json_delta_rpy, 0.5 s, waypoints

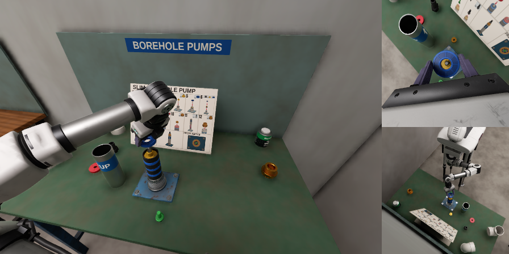R 649 206 299, 29 41 -86, 82 -57 0, 63. Base. Head 5 36. Camera 257 8 647, 80 7 -59, 9 -100 0

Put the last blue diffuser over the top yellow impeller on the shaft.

{"arm": {"position": {"x": 1.3, "y": 0.3, "z": -11.7}, "rotation": {"roll": 0.1, "pitch": 0.0, "yaw": 0.0}, "grip": 0.48}, "base": {"forward": 0.0, "left": 0.1, "turn_left": 0.0}}
